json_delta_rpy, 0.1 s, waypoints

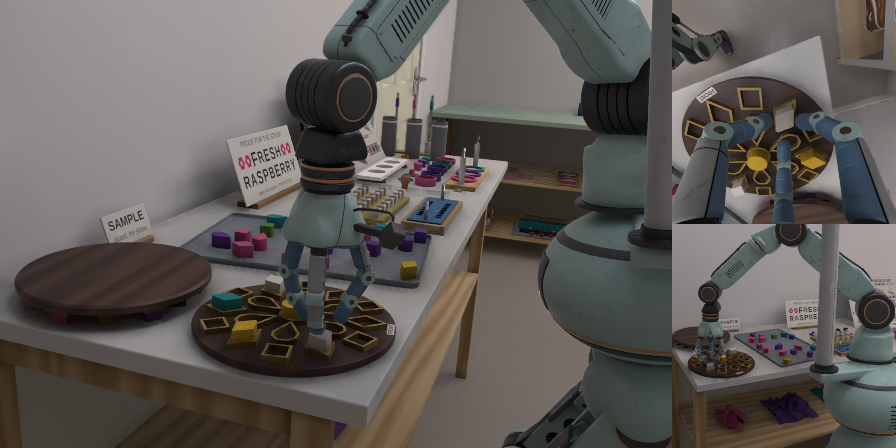R 252 490 59, 0 0 -100, 66 75 0, 32, tips 0 -24 147, 21 12 146, -21 12 147. Base. Camera -58 1112 365, 41 -87 -27, -89 -44 5

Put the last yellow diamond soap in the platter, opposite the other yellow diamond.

{"arm": {"position": {"x": 0.5, "y": -35.4, "z": 19.9}, "rotation": {"roll": 0.0, "pitch": 0.1, "yaw": 0.0}, "grip": 0.24, "thumb": {"thumb_x": 0.0, "thumb_y": -1.0, "thumb_z": 0.0}, "index": {"index_x": 0.1, "index_y": 0.0, "index_z": 0.0}, "middle": {"middle_x": -0.1, "middle_y": 0.2, "middle_z": 0.0}}, "base": {"forward": 0.2, "left": 0.1, "turn_left": 0.0}}
